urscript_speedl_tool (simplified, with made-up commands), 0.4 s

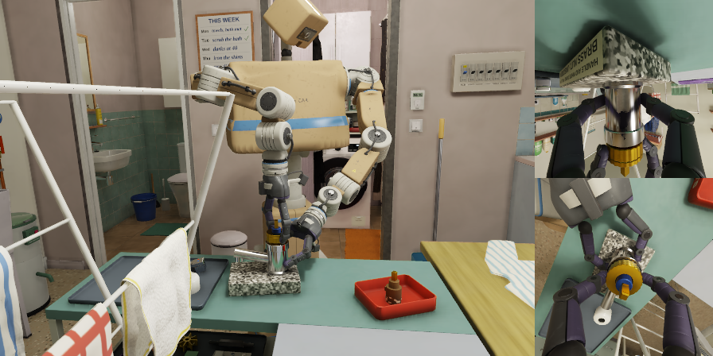R 13 318 846, 0 100 0, 40 0 -92, 44, tips 0 -30 146, 0 30 146. L 16 387 847, -62 42 -66, 73 0 -68, 44, tips 0 29 145, 0 -31 146. Base. Camera 448, -1 21 98, 100 3 0

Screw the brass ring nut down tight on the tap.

right: speedl(in_tool([0.002, -0.001, 0.002, 0.00, 0.00, 0.46]), a=5)
right: rq_move(198)
right: set_thumb([0.000, 0.000, 0.000])
right: set_index([0.000, 0.000, 0.000])
left: speedl(in_tool([0.000, 0.001, -0.001, 0.00, 0.00, 0.00]), a=5)
left: rq_move(197)
left: set_thumb([0.000, 0.000, 0.000])
left: set_index([0.000, 0.000, 0.000])
set_base([0.000, 0.000, 0.000])
